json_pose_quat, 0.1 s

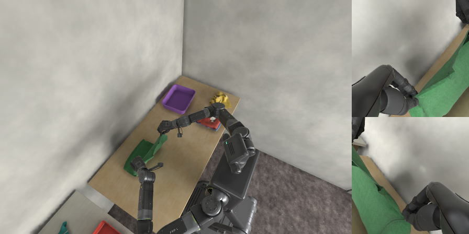R 515 -99 252, 28 13 -95, 86 41 31, 0, tips 14 44 124, 22 49 125, 4 52 126, -13 47 121, -28 49 109. L 513 166 253, 28 -14 -95, -86 40 -32, 0, tips 16 -38 125, 22 -52 126, 6 -51 127, -13 -47 122, -27 -49 109. Base. Camera 76 456 1383, 30 -52 -80, -87 -50 0
{"right": {"position": [0.515, -0.099, 0.252], "rotation": [0.086, 0.526, 0.836, 0.133], "gripper": 0.000, "thumb": [0.014, 0.044, 0.124], "index": [0.022, 0.049, 0.125], "middle": [0.004, 0.052, 0.126], "ring": [-0.013, 0.047, 0.121], "little": [-0.028, 0.049, 0.109]}, "left": {"position": [0.513, 0.166, 0.253], "rotation": [0.084, -0.532, 0.832, -0.136], "gripper": 0.000, "thumb": [0.016, -0.038, 0.125], "index": [0.022, -0.052, 0.126], "middle": [0.006, -0.051, 0.127], "ring": [-0.013, -0.047, 0.122], "little": [-0.027, -0.049, 0.109]}, "base": [0.000, 0.000, 0.000]}

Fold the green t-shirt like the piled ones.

{"right": {"position": [0.488, -0.098, 0.231], "rotation": [0.075, 0.520, 0.843, 0.114], "thumb": [0.019, 0.075, 0.108], "index": [0.019, 0.031, 0.117], "middle": [0.005, 0.041, 0.120], "ring": [-0.013, 0.047, 0.122], "little": [-0.028, 0.050, 0.109]}, "left": {"position": [0.487, 0.169, 0.233], "rotation": [0.070, -0.527, 0.839, -0.119], "thumb": [0.019, -0.075, 0.107], "index": [0.019, -0.031, 0.116], "middle": [0.005, -0.039, 0.120], "ring": [-0.013, -0.048, 0.122]}}
